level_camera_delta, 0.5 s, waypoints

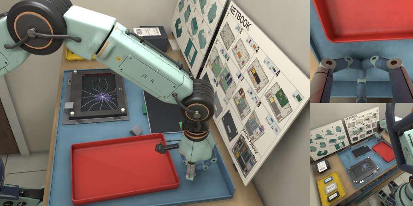R 146 647 495, 12 99 2, 34 -6 94, 0, tips 0 -8 133, 8 4 133, -5 4 134. Base. Camera 662, 4 64 77, 100 -6 0

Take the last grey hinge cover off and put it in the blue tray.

R442465534500500501545t500476500i519511500m479512499
